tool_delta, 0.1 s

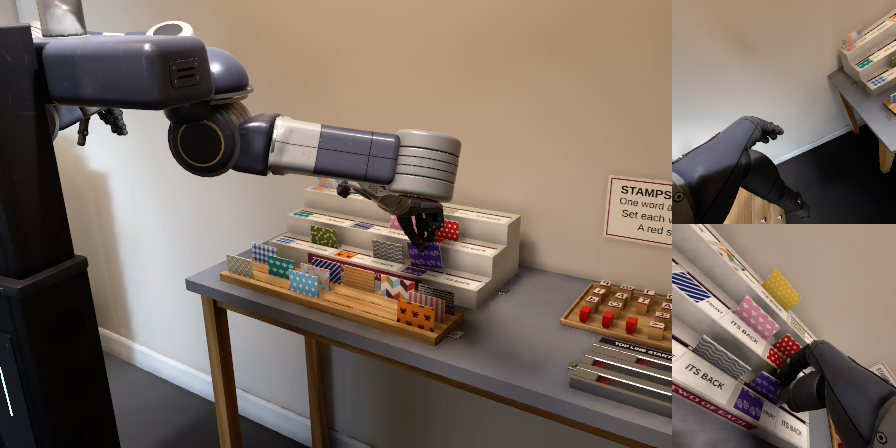R 156 492 1244, 24 97 8, 60 -22 77, 0, tips 15 40 124, 24 54 126, 7 55 125, -10 41 61, -22 40 55. L -537 269 1430, 0 100 0, -48 0 -88, 96, tips 15 12 123, 21 -106 124, 4 -106 125, -13 -107 122, -28 -104 102. Base. Camera 589, -2 33 94, 100 5 0

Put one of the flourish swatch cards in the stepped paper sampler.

R502497504499501500500t501505499i499498499m500499499r500500500l500500500 L500500500 B500500500
